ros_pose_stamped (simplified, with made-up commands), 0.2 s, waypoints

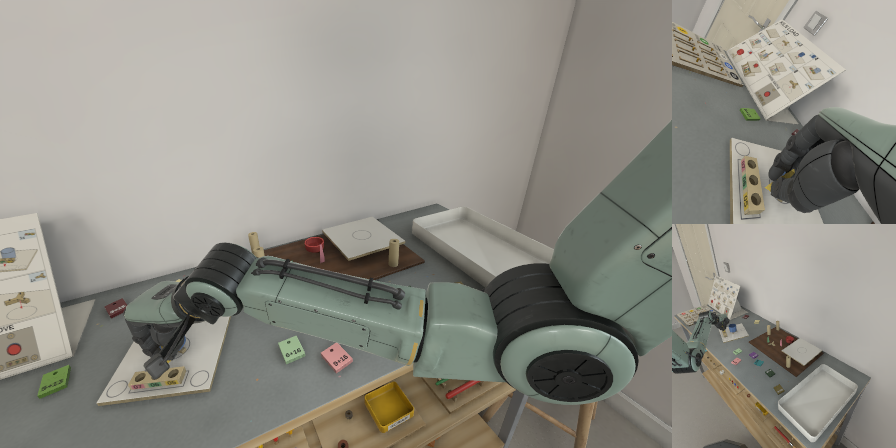R 529 503 88, 22 13 -97, 74 62 25, 0, tips 19 49 148, 31 64 150, 8 61 150, -13 50 74. Base. Camera 77 376 500, 81 -36 -46, -43 -90 -5
pose: {position: {x: 0.5294, y: 0.5033, z: 0.0881}, orientation: {x: 0.421, y: 0.898, z: 0.108, w: 0.070}}
gripper: {position: 0.0000}
thumb: {thumb_x: 0.0195, thumb_y: 0.0490, thumb_z: 0.1484}
index: {index_x: 0.0306, index_y: 0.0637, index_z: 0.1500}
middle: {middle_x: 0.0084, middle_y: 0.0614, middle_z: 0.1496}
ring: {ring_x: -0.0134, ring_y: 0.0495, ring_z: 0.0741}
base: {forward: 0.0000, left: 0.0000, turn_left: 0.000}

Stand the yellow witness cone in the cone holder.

pose: {position: {x: 0.5294, y: 0.5033, z: 0.0761}, orientation: {x: 0.420, y: 0.898, z: 0.112, w: 0.069}}
thumb: {thumb_x: 0.0196, thumb_y: 0.0536, thumb_z: 0.1471}
index: {index_x: 0.0300, index_y: 0.0612, index_z: 0.1492}
middle: {middle_x: 0.0082, middle_y: 0.0586, middle_z: 0.1484}
ring: {ring_x: -0.0133, ring_y: 0.0496, ring_z: 0.0740}
